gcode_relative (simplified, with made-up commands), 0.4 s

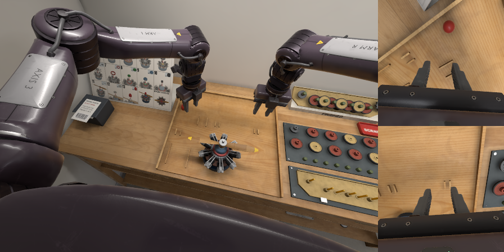R 577 -177 121, 0 0 -100, 1 -100 0, 37. L 557 108 101, -1 0 -100, 79 -61 -1, 41. Base. Head 13 58. Camera 125 15 649, 52 12 -85, 23 -97 0

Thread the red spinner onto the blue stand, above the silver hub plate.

T2 G91 G1 X23.0 Y20.3 Z-14.4 A0.1 B-0.2 C16.3 S40.7
